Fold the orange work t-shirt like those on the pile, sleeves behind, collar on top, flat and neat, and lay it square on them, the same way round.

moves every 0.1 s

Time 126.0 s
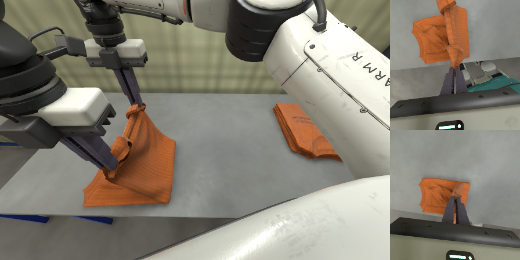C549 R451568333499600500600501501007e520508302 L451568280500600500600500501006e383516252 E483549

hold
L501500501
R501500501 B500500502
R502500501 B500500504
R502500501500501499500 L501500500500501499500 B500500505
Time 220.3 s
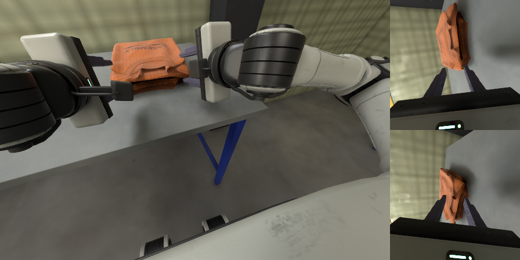C549 R491543343457537582512593465054e589537311 L444543331483537591512593465054e383514251 E483549

hold
hold
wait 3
R500499500 L500499500
R500496500e500496500 L500496500e500496500
R500491500e500491500 L500491500e500491500
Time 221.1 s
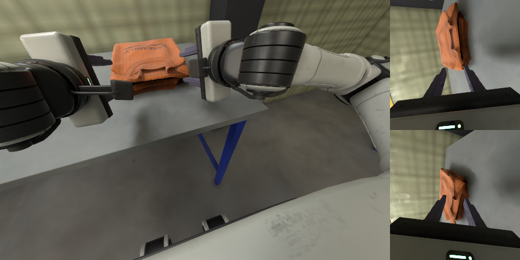C549 R491542343457537582512593465054e589536310 L444543331483537591512593465054e383513250 E483549

R500487500e500487500 L500487500e500486500
R500483500e500483500 L500483500e500483500
R500479500e500480500 L500479500e500480500
R500476500e499477500 L500476500e500478499
R500477500e499479500 L500477500e500479499
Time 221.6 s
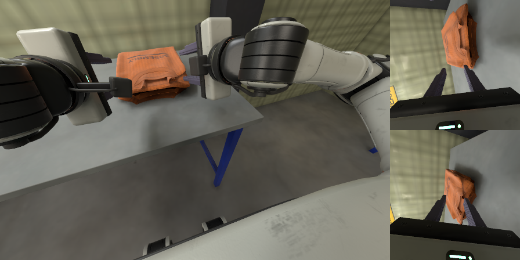C549 R491541343457537582512593465054e589536310 L444542331483537591512593465054e383513250 E483549

R500480500e500481500 L500480500e500481500
R500480500e500480500 L500480500e500480500
R500481500e500480500 L500481500e500481500
R500482500e500482500 L500482500e500482500
R500483500e500483500 L500483500e500483500
